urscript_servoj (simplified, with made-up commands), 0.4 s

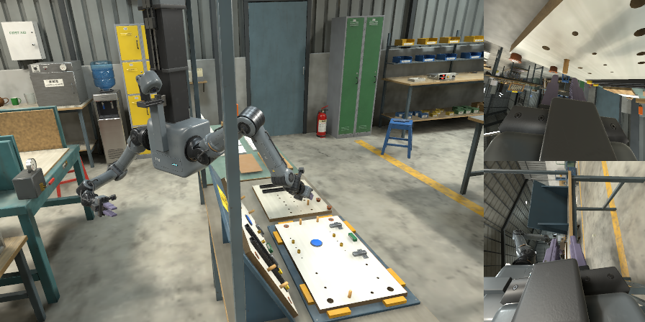R joints 7 44 -19 112 -56 34 110, 380 -85 44, 0 100 0, 20 0 -98, 24. L joints -12 130 -97 116 -32 7 78, -232 639 63, -77 3 -64, -4 -100 0, 25. Torso joints 289. Base. Camera 1062 1237 821, -73 -57 -37, -60 80 -4
right: servoj([0.1157, 0.7602, -0.3242, 1.9462, -0.9788, 0.5874, 1.9120])
right: rq_move(191)
left: servoj([-0.2167, 2.2727, -1.6986, 2.0325, -0.5580, 0.1298, 1.3532])
left: rq_move(187)
set_torso([0.289])
set_base([0.000, 0.000, 0.0000])

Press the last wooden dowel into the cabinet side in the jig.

left: servoj([-0.2164, 2.2625, -1.6952, 2.0283, -0.5602, 0.1277, 1.3572])
